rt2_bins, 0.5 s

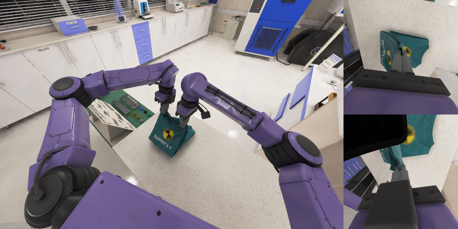R 434 95 193, -15 5 -99, 93 -34 -16, 5. L 479 215 193, -15 6 -99, 93 -34 -16, 4. Base. Head 22 50. Camera 122 29 640, 60 24 -77, 37 -93 0

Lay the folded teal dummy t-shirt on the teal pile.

0 147 122 119 131 135 129 255 146 122 119 130 138 129 255 128 128 128 128 128
